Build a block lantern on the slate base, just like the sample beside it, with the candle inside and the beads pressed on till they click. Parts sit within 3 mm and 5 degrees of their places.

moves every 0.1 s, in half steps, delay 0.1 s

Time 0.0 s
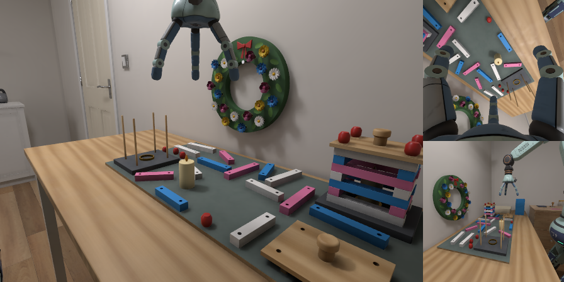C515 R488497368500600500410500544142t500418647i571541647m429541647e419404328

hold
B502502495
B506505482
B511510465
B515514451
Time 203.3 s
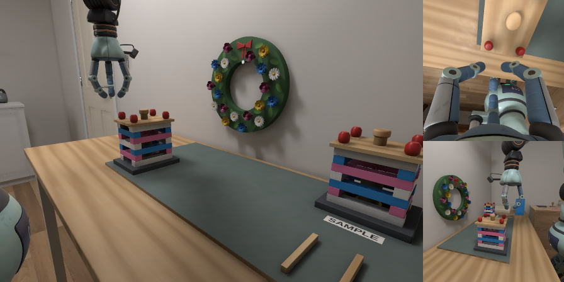C515 R423507417500600501541501409048t500467647i527516647m473516647e403400342

R488468461
R494484481
hold
hold
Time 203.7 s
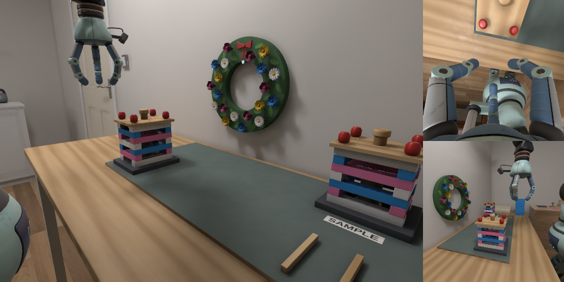C515 R421501410500600501541501409059t500462646i532519646m467519647e401399335

hold
hold
hold
hold
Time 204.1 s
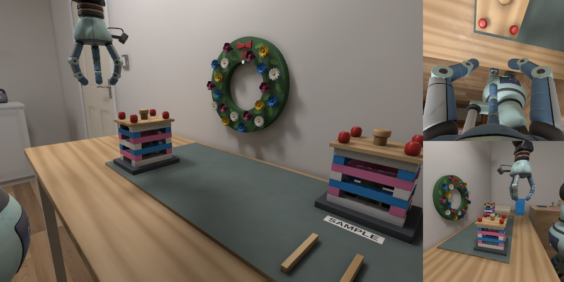C515 R421501410500600500541500409060t500462646i533519646m467519647e401399335

hold
hold
hold
hold
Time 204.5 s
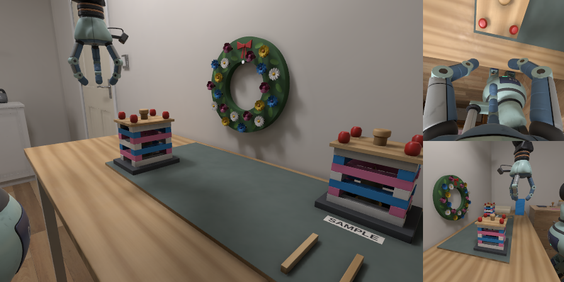C515 R421501410500600500541500409060t500462646i533519646m467519647e401399335

hold
hold
hold
hold
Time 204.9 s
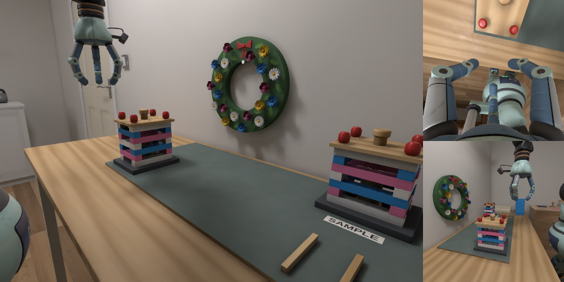C515 R421501410500600500541500409060t500462646i533519646m467519647e401399335

done
